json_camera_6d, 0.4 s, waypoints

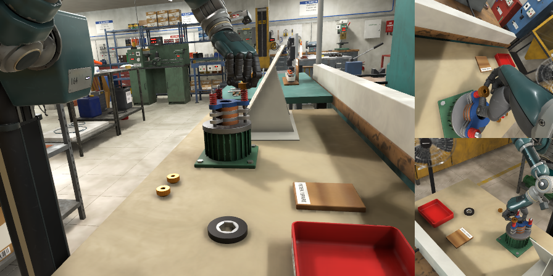R 84 -112 701, 7 96 28, 53 20 -82, 12, tips 15 27 107, 18 64 108, 6 44 66, -10 42 59, -21 40 53. Base. Camera 264, -7 -96 -28
{"arm": {"position": [0.084, -0.112, 0.701], "rotation": [0.843, -0.209, 0.496, 0.533, 0.203, -0.821], "gripper": 0.012, "thumb": [0.015, 0.027, 0.107], "index": [0.018, 0.064, 0.108], "middle": [0.006, 0.044, 0.066], "ring": [-0.010, 0.042, 0.059], "little": [-0.021, 0.040, 0.053]}, "base": [0.000, 0.000, 0.000]}

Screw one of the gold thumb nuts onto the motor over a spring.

{"arm": {"position": [0.088, -0.112, 0.699], "rotation": [0.540, -0.265, 0.799, 0.839, 0.100, -0.534], "gripper": 0.017, "thumb": [0.016, 0.023, 0.107], "index": [0.018, 0.066, 0.107], "middle": [0.006, 0.044, 0.066], "ring": [-0.010, 0.042, 0.058], "little": [-0.022, 0.042, 0.053]}, "base": [0.000, 0.000, 0.000]}
